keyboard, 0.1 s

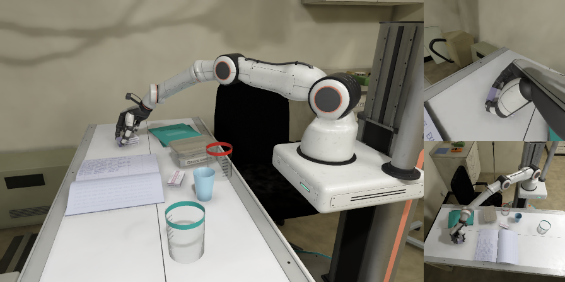R -430 505 1300, -37 88 -28, -60 0 80, 25, tips 21 33 176, 22 97 178, 9 62 103, -14 57 91, -30 56 83. Camera 540, 0 37 93, 100 0 0

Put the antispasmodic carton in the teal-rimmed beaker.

> r7 x2 middle 0 0 -1
